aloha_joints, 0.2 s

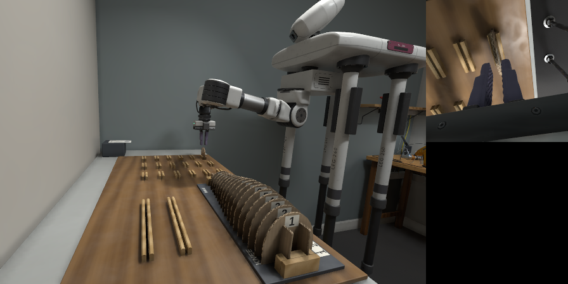R joints -10 100 90 116 80 86 -16, 533 -328 96, 0 0 -100, -100 -1 0, 14. Torso joints 615. Base. Camera 842 786 286, -31 -94 -16, -95 30 5
[-0.178, 1.752, 1.564, 2.020, 1.402, 1.497, -0.271, 0.12, 0.615, 0.000, 0.000, 0.000]

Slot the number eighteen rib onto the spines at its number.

[-0.175, 1.734, 1.594, 2.024, 1.431, 1.477, -0.276, 0.12, 0.615, 0.000, 0.000, -0.001]
